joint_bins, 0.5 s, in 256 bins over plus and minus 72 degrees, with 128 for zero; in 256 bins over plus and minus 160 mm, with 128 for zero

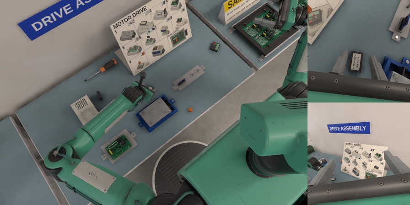R joints -4 32 60 129 -78 79 -30, 408 -473 416, 84 54 -7, 54 -84 5, 110. L joints 67 29 -101 100 -120 33 9, 541 -41 35, 20 -61 -76, -95 -31 1, 47. Torso joints 734. Base. Camera 174 228 1064, 27 -22 -94, -62 -79 1

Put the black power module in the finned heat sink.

128 128 128 128 128 128 128 255 126 128 127 125 128 125 126 109 128 128 128 128
